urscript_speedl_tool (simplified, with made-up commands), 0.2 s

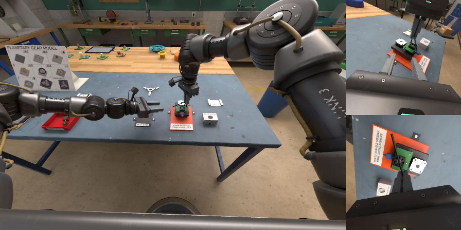R 75 419 483, 0 100 0, -50 0 87, 3. L -72 420 447, 84 34 41, 44 0 -90, 42. Base. Head 1 48. Camera 521, 0 74 68, 100 0 0

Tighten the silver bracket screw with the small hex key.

right: speedl(in_tool([-0.001, -0.005, 0.003, 0.01, 0.00, -1.27]), a=5)
right: rq_move(255)
left: speedl(in_tool([0.000, 0.000, 0.000, 0.00, 0.00, 0.00]), a=5)
left: rq_move(158)
set_base([0.000, 0.000, 0.00])
set_head([0.00, 0.00])
